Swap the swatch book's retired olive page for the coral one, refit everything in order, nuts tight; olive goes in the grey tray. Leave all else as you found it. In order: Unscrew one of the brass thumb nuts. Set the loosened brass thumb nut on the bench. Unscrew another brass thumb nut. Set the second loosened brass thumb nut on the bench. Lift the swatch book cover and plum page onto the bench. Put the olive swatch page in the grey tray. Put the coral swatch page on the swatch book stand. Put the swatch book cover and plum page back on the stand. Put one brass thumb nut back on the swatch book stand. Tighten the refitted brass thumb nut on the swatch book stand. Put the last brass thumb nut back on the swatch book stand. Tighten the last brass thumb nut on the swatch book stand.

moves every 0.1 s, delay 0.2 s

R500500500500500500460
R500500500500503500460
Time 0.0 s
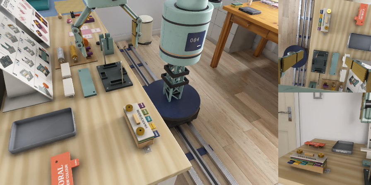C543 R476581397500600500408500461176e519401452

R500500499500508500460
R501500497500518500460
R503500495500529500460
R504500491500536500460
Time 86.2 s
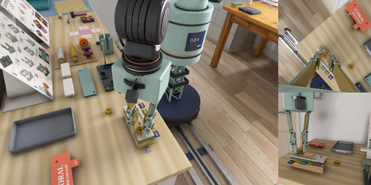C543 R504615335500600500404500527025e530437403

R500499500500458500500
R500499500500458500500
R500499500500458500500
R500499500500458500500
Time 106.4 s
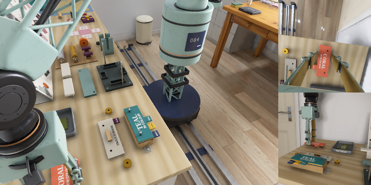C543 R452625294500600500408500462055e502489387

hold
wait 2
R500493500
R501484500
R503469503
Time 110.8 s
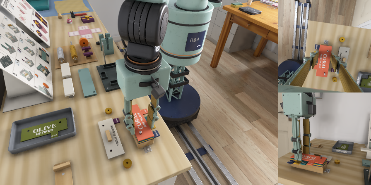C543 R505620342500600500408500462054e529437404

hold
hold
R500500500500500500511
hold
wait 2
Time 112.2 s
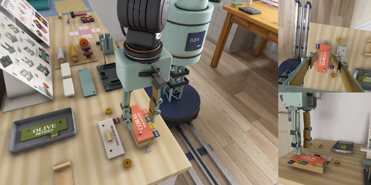C543 R504611342500600499408500462068e530432408

R449501495
R446505496
R455510497
R471517498
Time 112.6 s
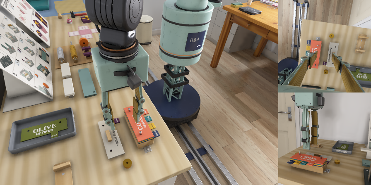C543 R486611340501600500408501462069e519436408

R486521499
R496521499
R500517500
R501513501
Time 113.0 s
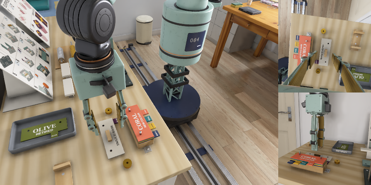C543 R478618339501600500408501462069e512444406

R500508500
R500505500
hold
hold
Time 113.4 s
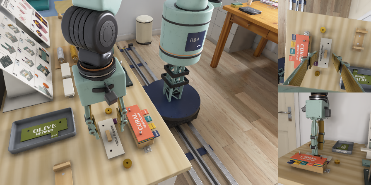C543 R478622339500600500407500462069e512446404

hold
R501505500
R501512500
R500518500
R500518500
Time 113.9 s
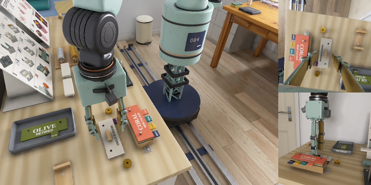C543 R478624339500600500408500462069e512447404

R500513500
R500507500
hold
hold
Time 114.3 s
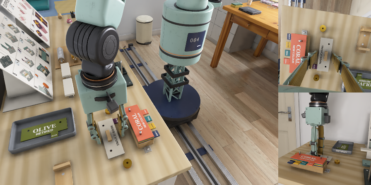C543 R478630339500600500408500462069e511451401

R500500500500500500475
hold
hold
hold
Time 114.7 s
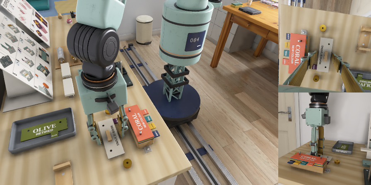C543 R478630339500600500408500462065e511451401

hold
hold
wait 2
R500496500
R500489500
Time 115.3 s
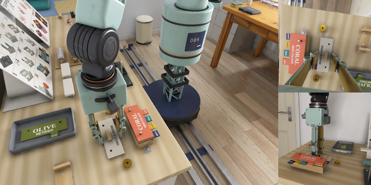C543 R478630339500600500408500462055e511451401

R500474500
R501462500
R505458501
R511464504
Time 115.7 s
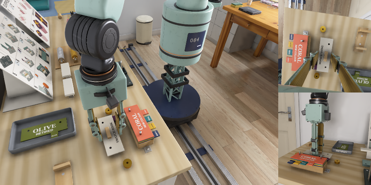C543 R478621339500600499408499462055e513444405

R525476510
R539487516
R548497518
R546502518
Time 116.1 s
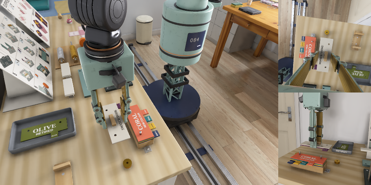C543 R487610343500600499407499462055e520434410

R533505513
R518506507
R507505503
R502503501
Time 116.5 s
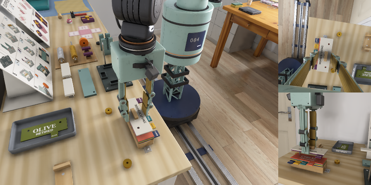C543 R502612349499600499408498462055e528429411

hold
hold
hold
hold
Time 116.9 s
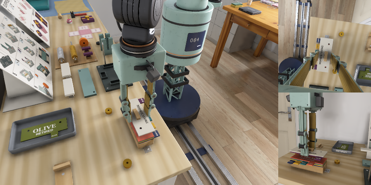C543 R502612349500600500408500462055e527430410

R500502499
R500504499
R500505500
R500505500
R500505500
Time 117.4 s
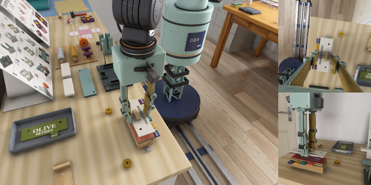C543 R502614349500600500408500462055e527431409

R500505500
R500505500
R499504500
R499505500
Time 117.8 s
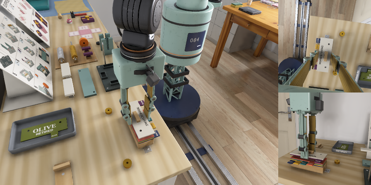C543 R502616349500600500408500462055e527432408

R500505500
R500505500
R500505500
hold
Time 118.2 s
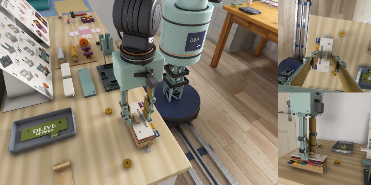C543 R502618349500600500408500462055e526434407

hold
hold
R500500500500500500511
hold
hold
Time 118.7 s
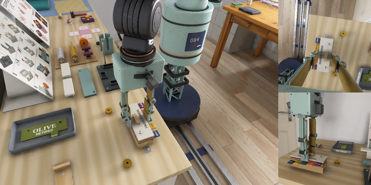C543 R502619349500600500408500462055e526434407

hold
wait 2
R500498500
R500494500
R500487500
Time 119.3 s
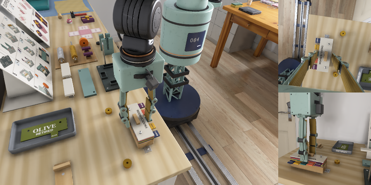C543 R502619349500600500408500462066e526434407

R500480500
R500479498500500500472
R499485494
R496494483500497500500
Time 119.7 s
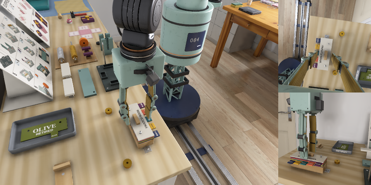C543 R502613349500600500408500462066e528429411

R493498468500494500500
R490500455501491500500
R488501447500489500500
R488501445499489500500
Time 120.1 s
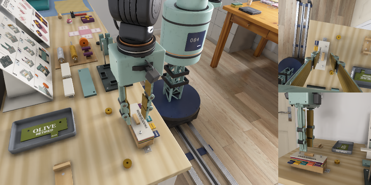C543 R500610340500600500410500457038e528434407

R488500450498490501500
R491503460498493501500
R494506476498496501500
R497512489
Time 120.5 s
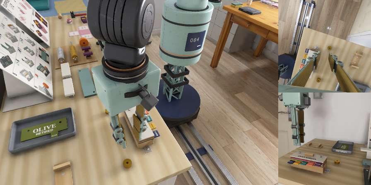C543 R496610319500600502417501444038e527446397

R499519497
R500523499
R500524500
R500520500
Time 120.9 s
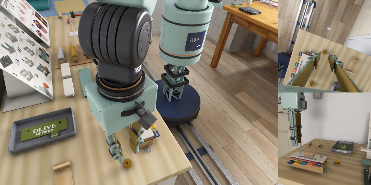C543 R495615314500600501419501442038e526452394

R500514501
R500508501
R500505500
hold
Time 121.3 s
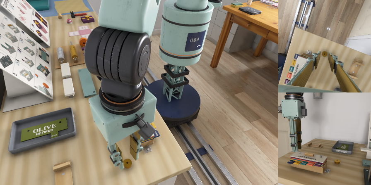C543 R495623314500600500418500442038e525455392

hold
hold
R500504500
R499508500
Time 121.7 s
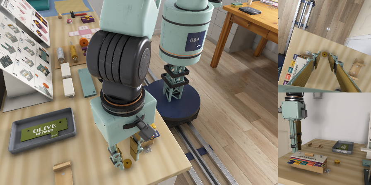C543 R495624314500600500418500442038e525456392

R499512500
R499512500
R500509500
R500505500
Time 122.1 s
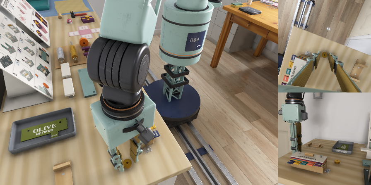C543 R494628314500600500418500442038e524458391

hold
hold
hold
R500500500500499500478
hold
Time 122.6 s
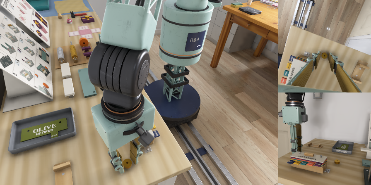C543 R495629314500600500418500442038e524459390

hold
hold
hold
hold
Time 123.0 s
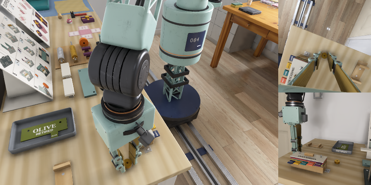C543 R495629314500600500419500441025e524459390

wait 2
R500495500
R500488500
R500474500
R500463500
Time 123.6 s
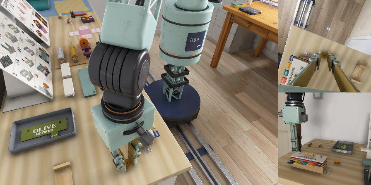C543 R495628314500600500419500441025e524458391

R501458502501495499500
R503463505501487499500
R507476513501475500500
R511487522501464500500
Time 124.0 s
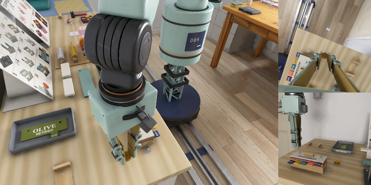C543 R495613315500600499422499438025e526447397

R515496530501458500500
R516499534501457499500
R516500533501457499500
R514500529502459500500
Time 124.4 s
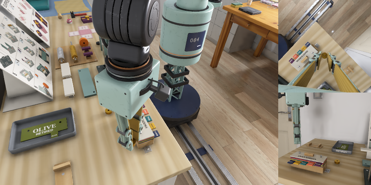C543 R499609324499600499463499407025e529438403

R510501519502468500500
R505503510502479499500
R501506503502490499500
R500507500
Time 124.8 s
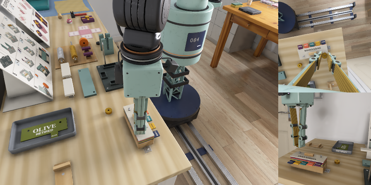C543 R504609335499600499514499401025e531433406

R500506500500500500500
R500503500
hold
hold
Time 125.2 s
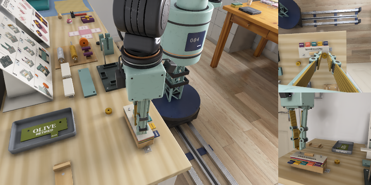C543 R504611335500600500520500402025e530435405

R500501500
R501503500
R501505500
R500505500
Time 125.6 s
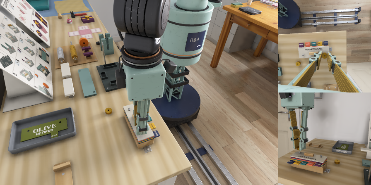C543 R504612335500600500519500402025e530435404

R500505500
R500505500
R500504500
R500502500
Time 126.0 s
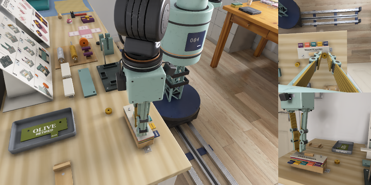C543 R504614335500600500519500402025e530437403

hold
hold
R500500500500516500500
R500500500500533500500
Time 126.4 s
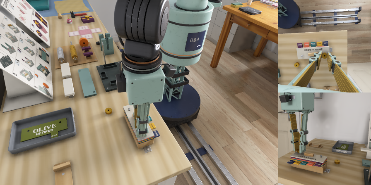C543 R504615335500600500519500402025e530437403

R500500500500542500500
R501500500500542500500
R501500500500541500500
R501500500500541500500
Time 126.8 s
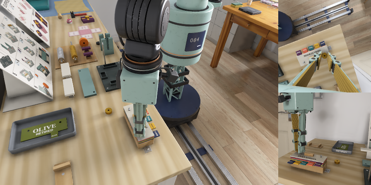C543 R504615335500600500474500403025e530437403

R500500500500541499500
R500500500500541500500
R500500500500542500500
R501500500500542500500
